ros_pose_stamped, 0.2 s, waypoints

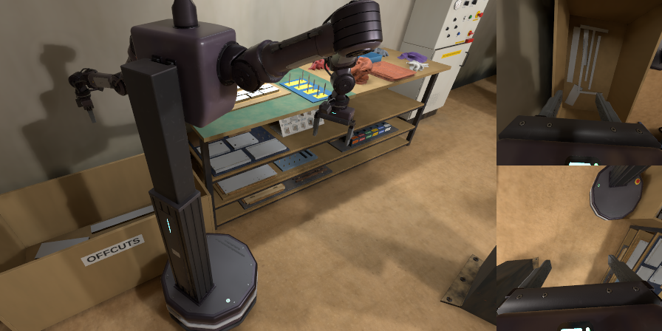R 301 -412 1092, 0 0 -100, 0 100 0, 110. L 45 804 915, 0 0 -100, -37 -93 0, 63. Base. Camera -591 -673 1635, 65 46 -61, 57 -82 0
right_pose: {position: {x: 0.3006, y: -0.4122, z: 1.0923}, orientation: {x: 0.000, y: -1.000, z: 0.000, w: 0.001}}
right_gripper: {position: 0.1100}
left_pose: {position: {x: 0.0447, y: 0.8036, z: 0.9148}, orientation: {x: -0.982, y: 0.190, z: 0.000, w: 0.000}}
left_gripper: {position: 0.0634}
base: {forward: 0.0000, left: 0.0000, turn_left: 0.000}

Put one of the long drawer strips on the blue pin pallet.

right_pose: {position: {x: 0.3016, y: -0.4113, z: 1.0924}, orientation: {x: 0.000, y: -1.000, z: 0.000, w: 0.001}}
left_pose: {position: {x: 0.0451, y: 0.8041, z: 0.9147}, orientation: {x: -0.982, y: 0.190, z: 0.000, w: 0.001}}
base: {forward: 0.0481, left: -0.0197, turn_left: -0.002}
